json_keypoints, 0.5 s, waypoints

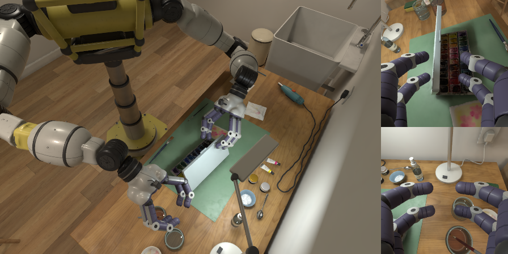R 951 202 192, 58 56 -59, 69 -72 0, 45, tips 29 -35 211, 29 35 211, -29 35 210, -29 -35 211. L 636 441 134, 54 -55 -63, -82 -50 -26, 72, tips 29 49 234, 29 -49 235, -29 -49 234, -29 49 235. Camera 1162 164 1085, -54 16 -82, 24 97 3
{"right": {"points": [881.9, 134.0, 263.0, 928.9, 225.0, 192.6, 974.1, 178.2, 192.3], "thumb": [29.5, -35.2, 210.8], "index": [29.5, 35.5, 210.6], "middle": [-29.5, 35.1, 210.4], "ring": [-29.5, -35.1, 210.5]}, "left": {"points": [571.7, 507.4, 209.7, 598.3, 417.8, 121.5, 674.4, 464.1, 145.6], "thumb": [29.5, 49.2, 234.3], "index": [29.5, -48.7, 234.5], "middle": [-29.5, -48.8, 234.5], "ring": [-29.5, 49.5, 234.7]}}

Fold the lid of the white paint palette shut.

{"right": {"points": [881.1, 133.8, 262.6, 928.3, 224.7, 192.0, 973.4, 177.9, 191.9], "thumb": [29.5, -35.2, 210.5], "index": [29.5, 35.5, 210.5], "middle": [-29.5, 35.1, 210.3], "ring": [-29.5, -35.2, 210.4]}, "left": {"points": [544.1, 475.4, 160.6, 565.6, 390.8, 66.1, 645.4, 422.5, 101.3], "thumb": [29.5, 49.5, 234.5], "index": [29.5, -49.0, 234.6], "middle": [-29.5, -49.2, 234.5], "ring": [-29.5, 49.2, 234.4]}}
